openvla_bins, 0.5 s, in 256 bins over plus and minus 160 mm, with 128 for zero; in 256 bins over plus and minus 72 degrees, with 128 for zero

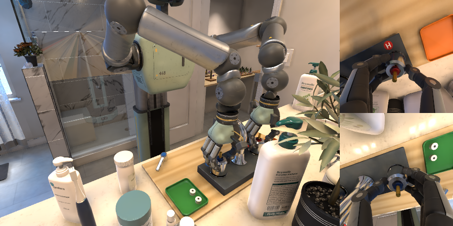R 163 155 575, 0 91 41, -95 13 -28, 41, tips 0 -28 145, 23 21 145, 0 31 147, -23 22 145. L 335 107 671, 0 91 42, 100 -2 5, 41, tips 0 27 145, 23 -22 146, 0 -31 147, -23 -22 146. Base. Camera 467, -1 -91 -41

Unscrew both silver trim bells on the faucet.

127 127 128 125 33 85 52 128 128 128 128 128 128 128 128 128 128 128 128 127 127 129 126 34 84 52 128 129 128 128 128 128 128 127 128 128 128 128 128 128 128
